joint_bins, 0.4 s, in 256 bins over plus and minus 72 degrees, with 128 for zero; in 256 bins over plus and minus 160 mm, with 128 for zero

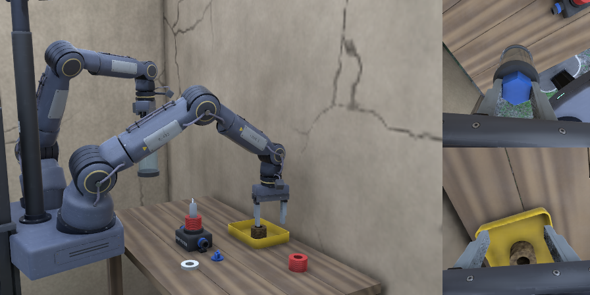R joints 14 54 -3 64 -20 58 -71, 589 -357 87, 0 1 -100, -91 41 0, 76. L joints 100 -50 92 93 30 83 126, 412 80 341, 0 0 -100, -72 -70 0, 37. Torso joints 559. Base. Camera -491 -1358 589, 65 74 -18, 75 -66 -1

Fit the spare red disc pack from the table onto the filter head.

149 124 139 126 121 130 69 177 128 128 128 128 128 128 128 64 128 128 128 128
